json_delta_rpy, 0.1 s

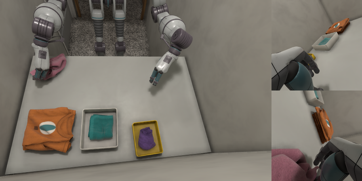R 540 -429 55, 9 -57 -81, 99 14 1, 32, tips 21 32 153, 30 84 154, 6 84 154. L 646 228 99, 19 -15 -97, -77 60 -24, 44, tips 21 -26 153, 30 -90 154, 6 -90 154. Base. Camera 1035 -42 822, -40 18 -90, 14 98 13

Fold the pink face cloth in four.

{"right": {"grip": 0.26}}
